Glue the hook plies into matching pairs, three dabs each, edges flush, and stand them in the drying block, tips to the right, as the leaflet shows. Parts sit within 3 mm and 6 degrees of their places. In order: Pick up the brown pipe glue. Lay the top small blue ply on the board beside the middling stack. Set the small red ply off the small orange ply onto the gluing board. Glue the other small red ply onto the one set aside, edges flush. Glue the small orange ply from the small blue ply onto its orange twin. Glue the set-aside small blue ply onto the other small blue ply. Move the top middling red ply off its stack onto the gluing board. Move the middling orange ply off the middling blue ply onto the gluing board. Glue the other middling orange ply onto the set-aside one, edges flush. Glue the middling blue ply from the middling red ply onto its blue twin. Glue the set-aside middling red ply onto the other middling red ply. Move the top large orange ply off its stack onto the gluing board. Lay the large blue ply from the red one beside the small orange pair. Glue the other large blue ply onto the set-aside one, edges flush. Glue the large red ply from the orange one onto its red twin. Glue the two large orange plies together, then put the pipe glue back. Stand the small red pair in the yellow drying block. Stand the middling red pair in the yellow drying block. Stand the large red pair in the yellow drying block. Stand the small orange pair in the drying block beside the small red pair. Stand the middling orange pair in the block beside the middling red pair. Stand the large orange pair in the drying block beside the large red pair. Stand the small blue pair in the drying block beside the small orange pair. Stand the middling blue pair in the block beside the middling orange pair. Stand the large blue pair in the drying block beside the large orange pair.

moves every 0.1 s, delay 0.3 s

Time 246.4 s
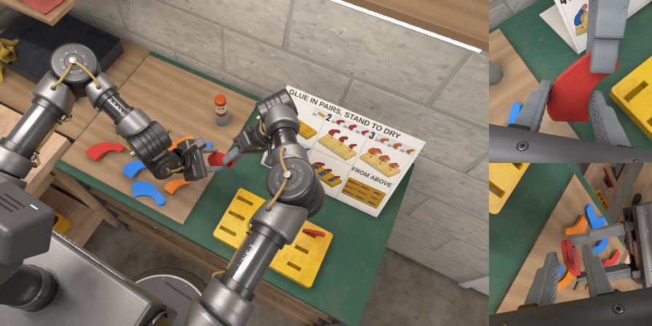C564 R494737369433572480437432462028e533667320 L487741374562568538526527407046e409664392

R500500500500500500480
hold
hold
hold
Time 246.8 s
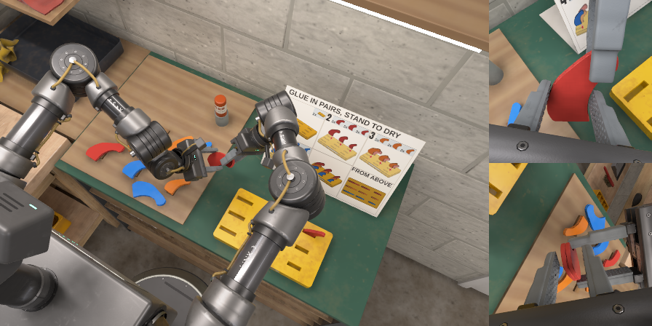C564 R494737369433572480437432462027e534668319 L487741374562568538526527407046e409664392

hold
hold
L500500500501500500518
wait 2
L500500500500500500500
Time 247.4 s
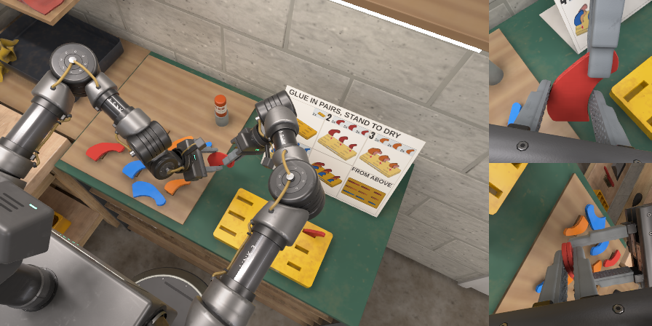C564 R494737369434572480437432462009e534667319 L487741374562568538526527408046e409664392

hold
hold
L497497498
L492491495
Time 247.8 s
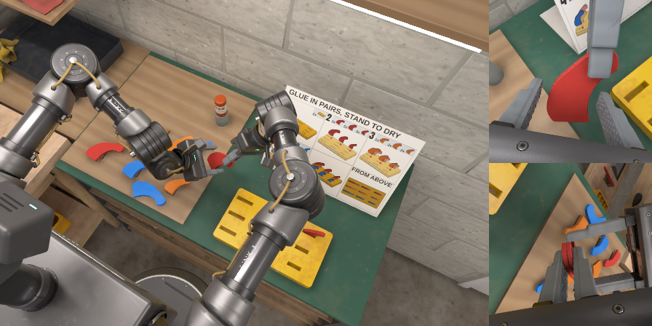C564 R494737369433572480437432462009e534667319 L487741374562568538526528408064e409664392

L484488494499500501495
L476488495498499502500
R502500498501499499500 L467494501497498504500
R505501496502498498500 L459503508495497506500
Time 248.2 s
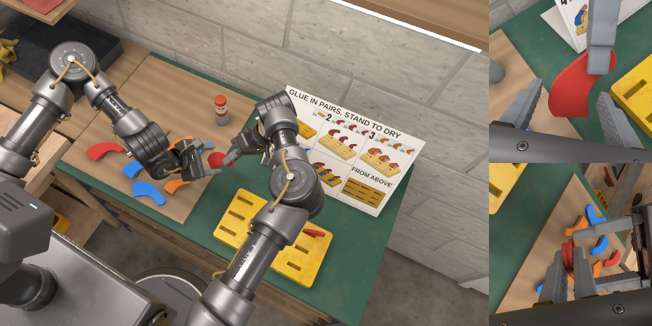C564 R494737369433572480437432462009e534667319 L484739373562568538526527407061e408661391

R511502491503496495500 L453511514493496509500
R518503485505493493500 L449515517492495510500e458500514
R525503480506491490500 L446515518492495510500e452499513
R529504477508490488500 L445515517491495510500
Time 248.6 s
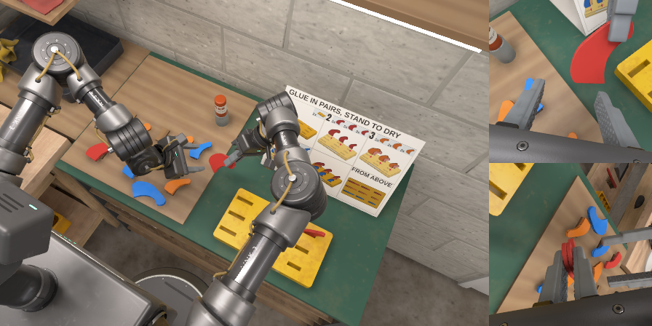C564 R496738367436574480436435459009e536666318 L469739375556575535528523407059e398657395

R531504475508489487500 L446514516491495511500
R532504475509488487500 L446515517491495511500
R532504476508488487500 L446515517492495511500
R532504476508488487500 L445515517491495510500e448504500
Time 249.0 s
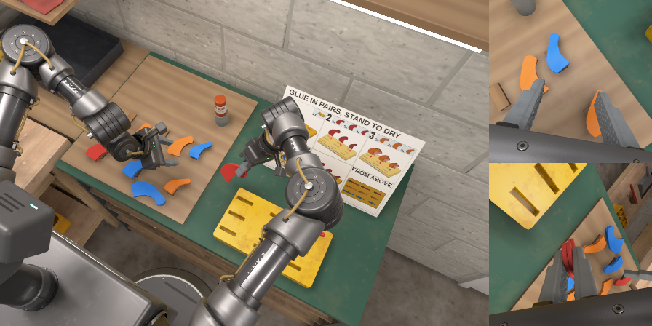C564 R507740359451585481434450444009e544661310 L447745382542586529532516407059e378658399

R532504476508488487500 L445514517491495510500e450504497
R532504475509488487500 L445513517491495511500
R532504475509489487500e516486473 L445514517492495511500
R532503476508489487500 L445514517492495511500
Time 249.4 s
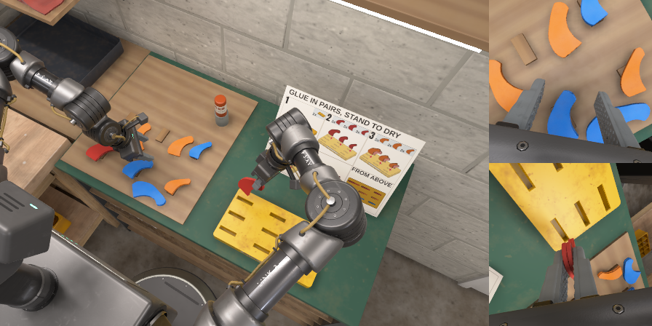C564 R520741350470594485437468429009e551655301 L426751388528594520536509407059e357660400

R531503478508489487500 L447514516492494510500
R528503480507489488500 L447513516492495510500
R522507483506492491500 L453511514493496509500
R517514488504494493500 L460510512494496508500e482501493
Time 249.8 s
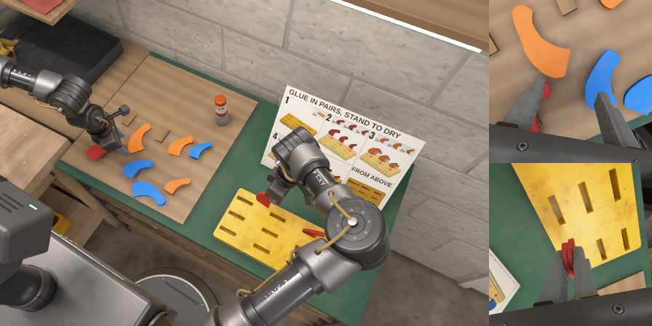C564 R533743340489599494446489417009e558651290 L404757394513599510542504409059e340664396

R511519492503496495500 L470508509495497506500
R506519497 L480505507497498505500
R502512499e501504502 L488502504498499503500
R500506499
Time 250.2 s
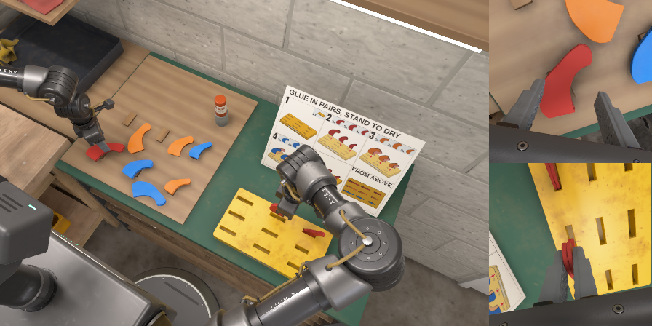C564 R540748335500600500453500412009e562652284 L388761399503600502546500411059e331665393

L499500500
hold
hold
hold
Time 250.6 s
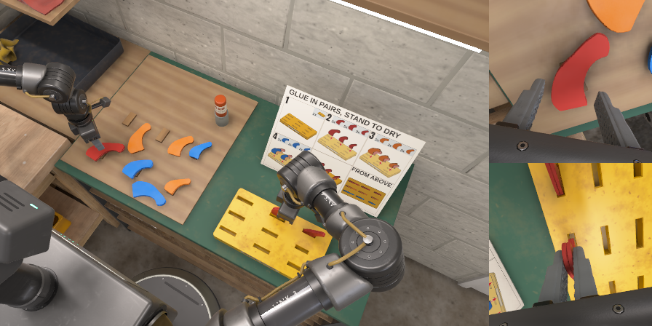C564 R540751335500600500454500411009e562654285 L384761400500600500547500412059e330665393

L500500500
R500503500 L500505500
R500508500 L500514500
R500513501 L500522500
R500514501500500501500 L500527501
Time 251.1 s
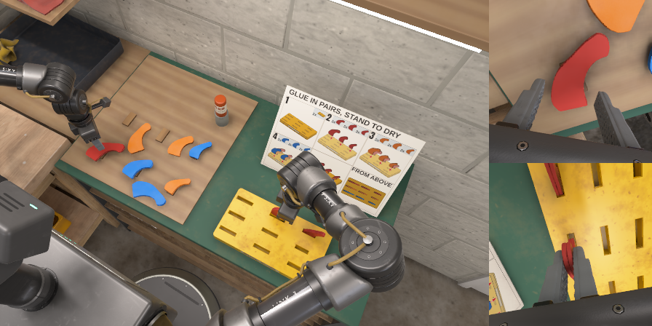C564 R540751335500600500454500411009e562654285 L385762400500600500547500412059e331665393

R500515501 L501526501
R501515500 L500519500
R501514500 L500510499
R501511500 L500504499
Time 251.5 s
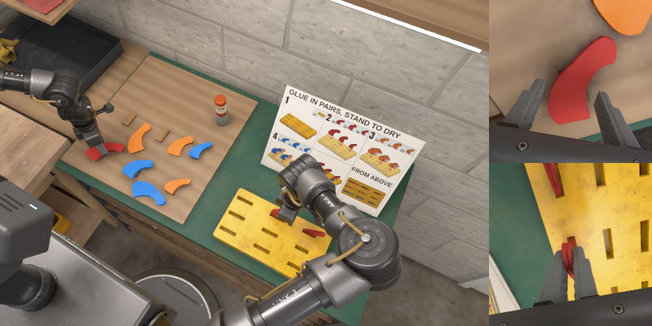C564 R541757335499600500454500411009e562658286 L385772400500600500547500412059e333671395

R500506500
R500503500
R500502500500500500519 L500500500500500500483
hold
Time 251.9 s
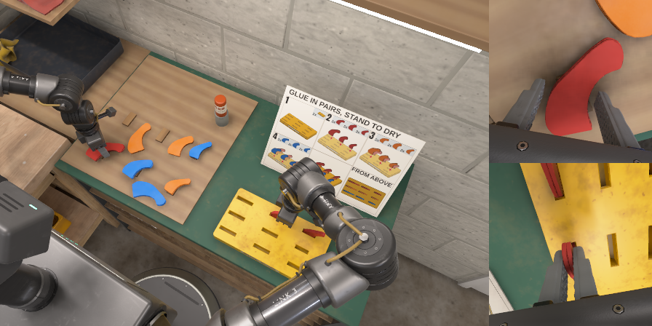C564 R541761335499600500454500411009e562661287 L385774400500600500547500412059e333673395

hold
hold
R500499500
R500499500 L500500500500500500496
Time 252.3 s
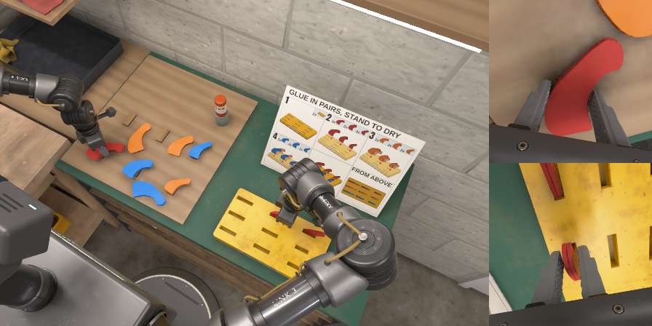C564 R541762335499600500454500411028e562661287 L385774400500600500547500412045e333673395

hold
hold
R500491500 L500490500
R500480500 L501481500
R497468502499501501500 L506472499501501499500
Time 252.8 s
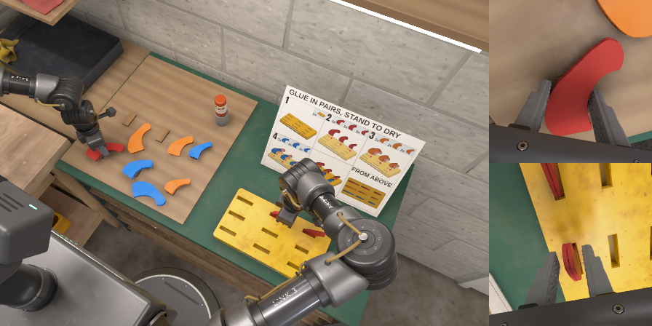C564 R541762335499600500454500411028e562661287 L385774400500600500547500412045e333673395

R494463504498502503500e494476500 L512471496502502498500
R488467510496505506500 L526476493505504496500
R483475517494508509500 L539484491507506494500
R478483522492511511500 L551488488508508493500e533491510
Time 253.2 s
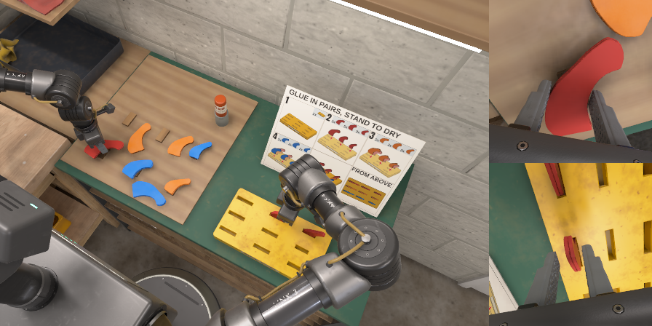C564 R540753336498600499453499412028e562654286 L386767400501600501546500411045e332668394

R476486524491512513500 L557488487509509492500e540490510
R473487525491512514500 L560486486510510491500
R473486525491512514500 L560486485510510490500
R472485525491512514500 L559485485510509490500
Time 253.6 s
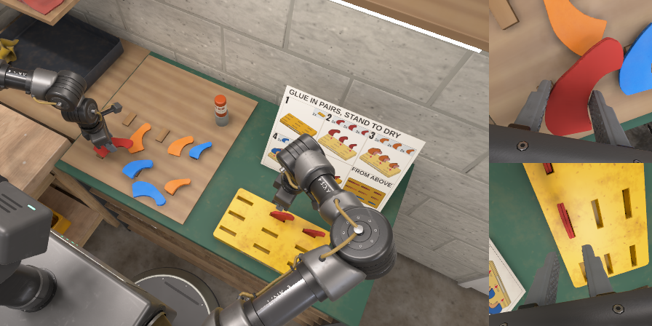C564 R533743343486599492444485419028e556652293 L402760396509599510539506408045e344664398

R472486526491512514500 L559486484510509490500
R473486526491512514500e476504528 L560486485510510491500e553494501
R474486526491512514500e475501526 L559486484510510491500e553494498
R474485526491512514500e474502525 L560486484510510490500e552495495
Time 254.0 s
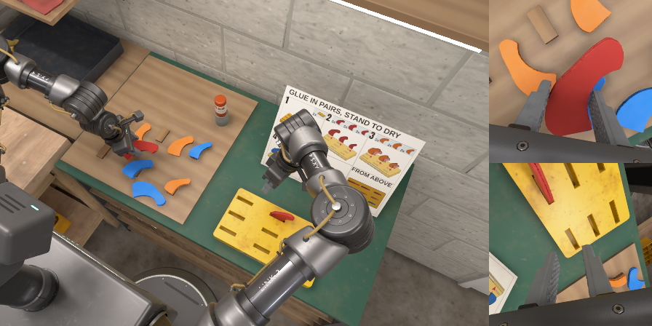C564 R522737353465592484436464432028e548655305 L426754391524595522528515405045e363662400

R474486525492512513500e474508524 L559486484510509490500
R477487523493510511500 L559485485510509490500
R482489519494509509500 L559484484511510490500
R487492513496506507500 L558485484510510491500
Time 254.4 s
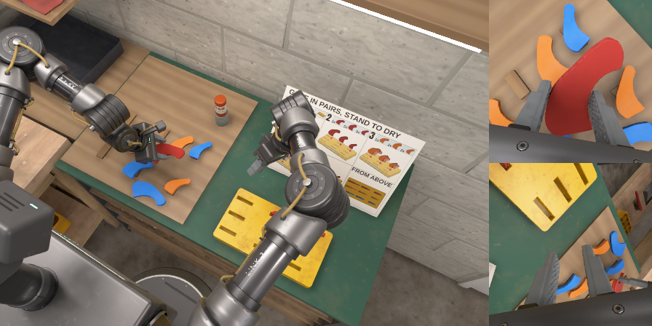C564 R511732363445581480435444449028e537656315 L450749385539587531517526405045e384660399

R492495508497504505500 L556485484510509491500
R496497503 L548487486508507492500
R499499501500501501500 L539490489507506493500
L527492493505505495500e516501493
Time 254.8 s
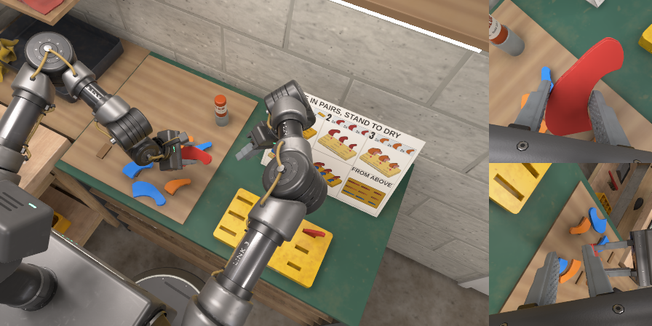C564 R505728370435573480437433461028e530659320 L474743379553577536509537408045e401661394

L517495495504504497500
L508497498
hold
hold
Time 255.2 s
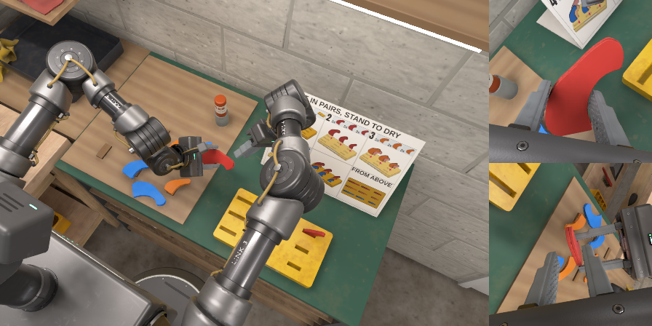C564 R504727370433572481438432462028e530659320 L488740375562569538505545411045e409662391

hold
R495505498
R489511497499501499500e510506494
R483518495
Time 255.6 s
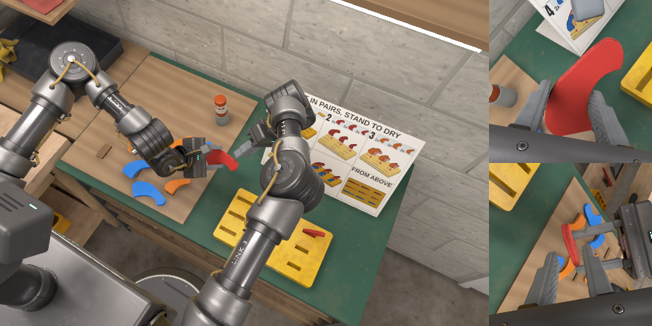C564 R504727370433572481438432462028e530659320 L489739375563568538504546411045e409662391

R482519495
R484516495
R488512497
hold
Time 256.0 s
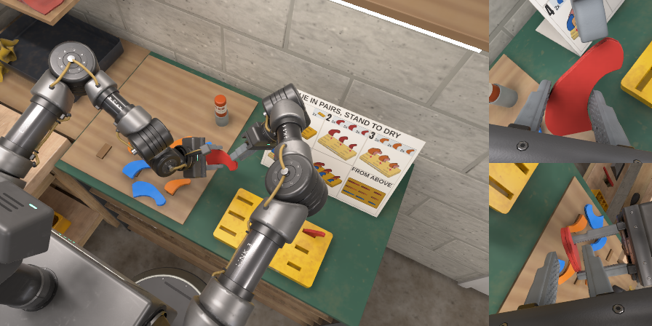C564 R499732369434572481437432463028e535664318 L489739375563568538504546411045e409662391

R498502499
hold
R500500500501500500480
R500500500
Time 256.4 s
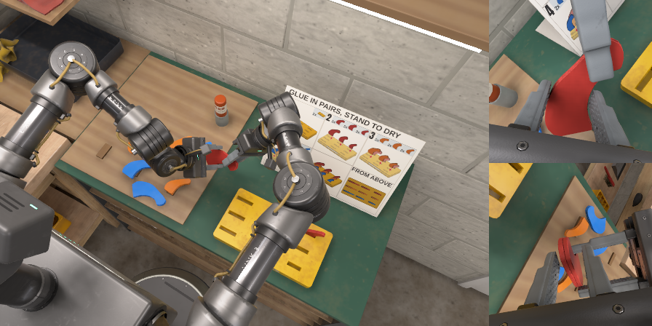C564 R495737368434572481437432463028e536667318 L489739375563568538504546411045e409662391

R500500500500500500500
hold
hold
hold
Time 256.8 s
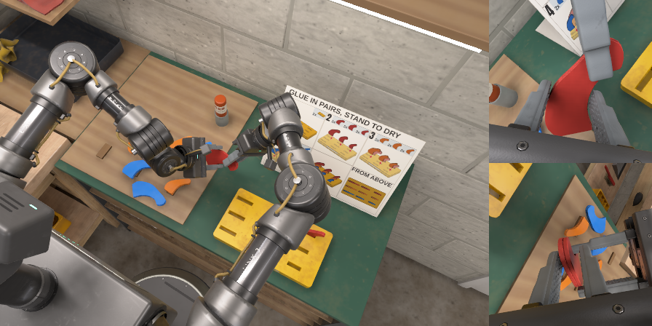C564 R496737368434572482437432462009e537667317 L489739375563568538504546411045e409662391

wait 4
R499500499
hold
hold
hold
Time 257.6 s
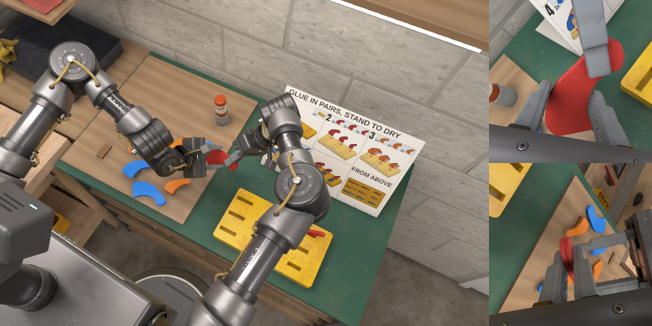C564 R495737368434572481437432463009e537667317 L489739375563568538504546411045e409662391

L500499500500500500518
hold
hold
hold
L497497498
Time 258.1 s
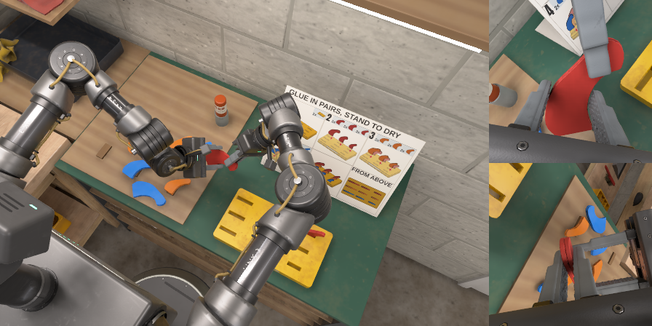C564 R495737368434572481437432463009e537667317 L489739375563568538504546411055e409662391

L492492495
L486488492499499500489
L482489491498497501500
R501500498501499499500 L481495493495493503500
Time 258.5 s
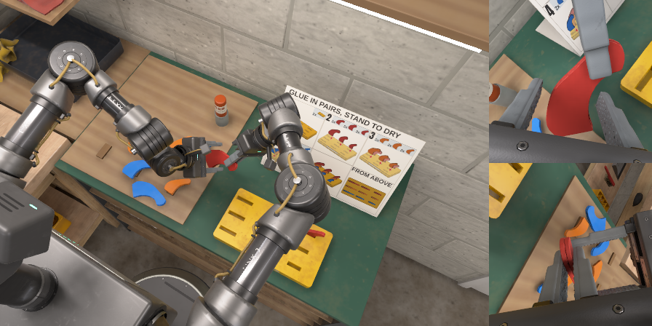C564 R495737368434572481437432463009e537667317 L489738375563568538504546411063e409661391

R504501496502497497500 L481504496492490505500
R508502492504494494500 L481512498490487507500
R512502488506491491500 L481516498490486507500
R515503485508489488500 L480516497489486507500
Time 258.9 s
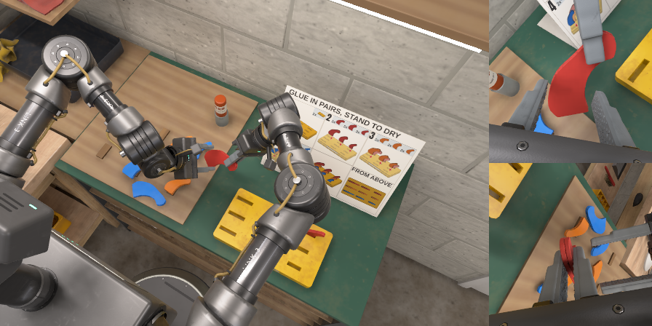C564 R496737367435573481436433462009e537666317 L482735372559571538509541409052e410655389

R516503482509488487500 L479515497489486507500
R516503482509488486500 L479515497488486508500e501497498
R517502483509487486500 L480516497488485508500e502493497
R518502484509487486500 L480515497488485507500e501494497
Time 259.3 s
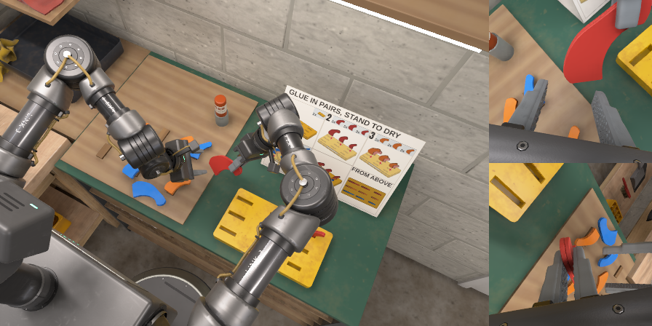C564 R501738363447583481434446448009e541661313 L474741371545581536523529407052e412654388

R517503484509487486500 L480515497489486507500e497498501
R517503484509487486500 L480515496489486507500e495505504
R517502484509487486500 L479515496488486508500e493509506
R518501484509488486500 L479515496488485508500
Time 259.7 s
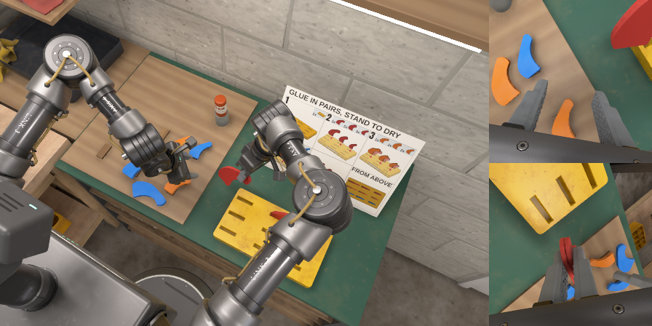C564 R508739356467593485436466431009e545655307 L466747369530591530539517410052e412653388

R517501485508488486500 L480515496488486507500
R515506487507489488500 L480515496489486507500
R511513490506491491500 L480514496489486507500
R507518494504495494500 L482513496489487507500
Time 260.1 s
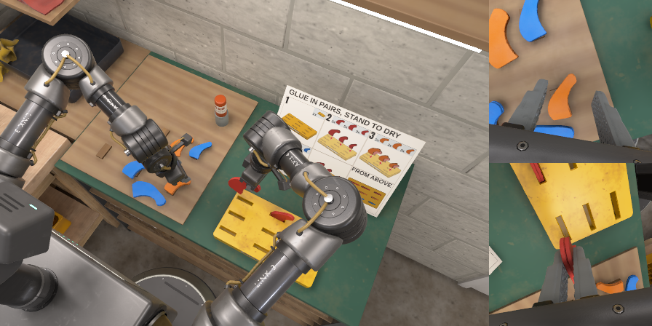C564 R514740350488599493445487418009e549650302 L458753368516597520555508417052e408657390

R504519496e501507502 L484512496490488506500
R501514499500499499500 L488509497493491504500
L491506498495494503500
L495503499497496502500
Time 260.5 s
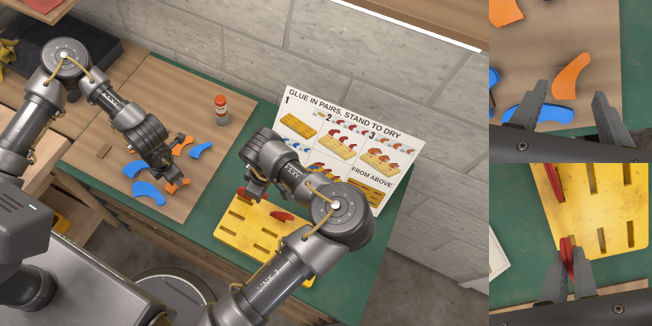C564 R519746346500600500453500412009e550651301 L450759366504600506569502428052e404662393

L498501499
hold
hold
hold
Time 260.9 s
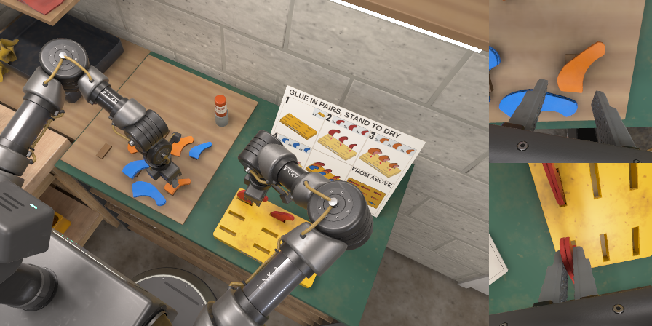C564 R519748346500600499454499411009e550652301 L447761365500600500575500434052e402664395

hold
hold
R499505501501500500500 L501509500
R499511501 L501518500
R499515501 L501527500
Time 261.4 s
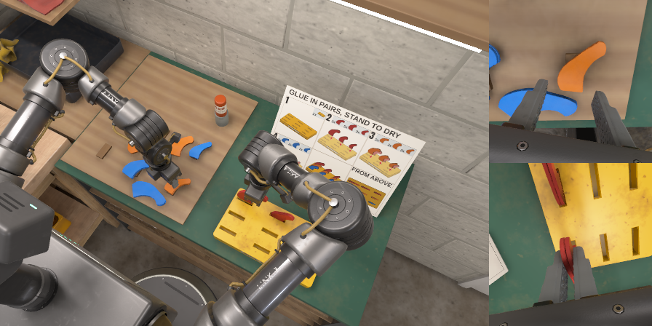C564 R519748346500600499454499411009e550652301 L447761365500600500575500434052e402664394

R500514501 L501527500
R501515501 L500523500
R501515500 L500515500
R501512500
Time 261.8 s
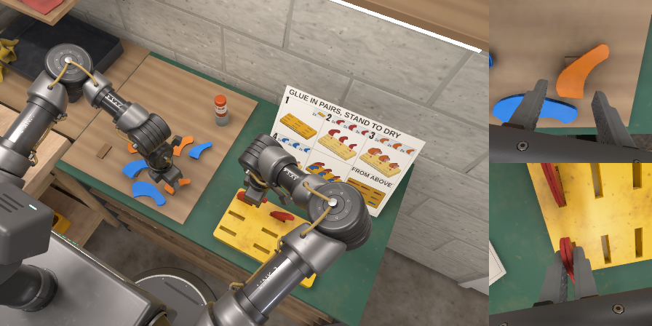C564 R518753347500600500454500411009e550655302 L448769365500600500575500434052e404671395

R501509500 L500502499
hold
hold
hold
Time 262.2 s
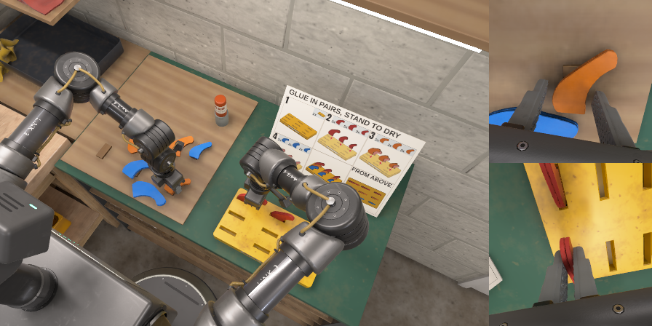C564 R519758347500600500454500411009e550659303 L448774365500600500575500434052e404674395

R500501500500500500519 L500500500500500500483
hold
hold
hold
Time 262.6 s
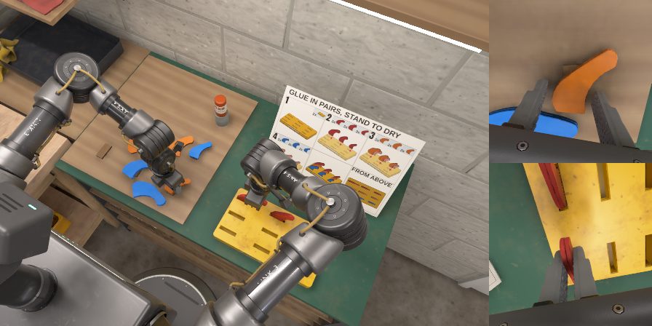C564 R519758347500600500454500411009e551659303 L448774365500600500575500434050e404674395

hold
hold
L500500500500500500506
R500500500
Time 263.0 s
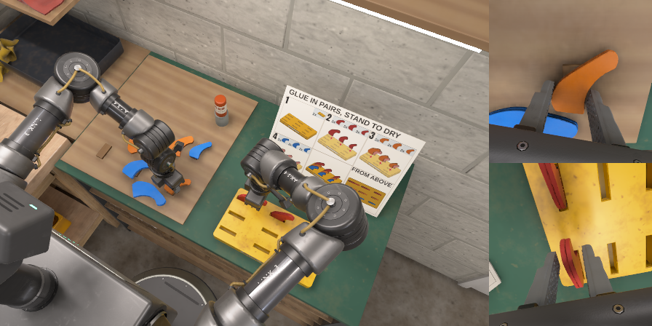C564 R519759347500600500454500411028e550659303 L448774365500600500575500434039e404674395

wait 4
R500492500 L500491500
R499482501 L501482500e500482499
R498472503499502502500 L503473501501502499500
R496468504497504504500 L506470501503503497500
R493472509495507507500 L513474503506506494500
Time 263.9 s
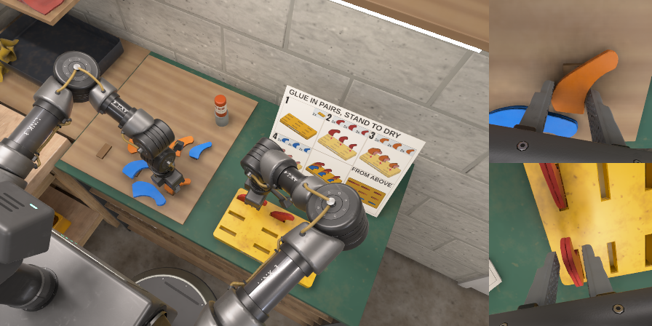C564 R519756347500600500454500411028e550657303 L448771365500600500575500434039e404671395

R490480513493509510500 L519482505509508492500
R489486516492511512500 L524486507511510490500
R488487517491511514500 L527486507513511489500
R488488517491512514500 L528485506513512489500
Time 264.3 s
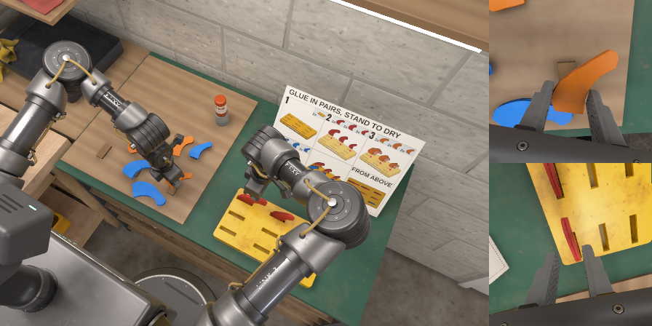C564 R516745350491599495447491416028e549653303 L452761366507599507570500429039e405663393

R487487517492512513500 L528485506513512488500
R488488517492512513500 L527485506513511488500
R487487518491511513500 L527485506513511488505
R488488518491511513500 L527484506512511488500
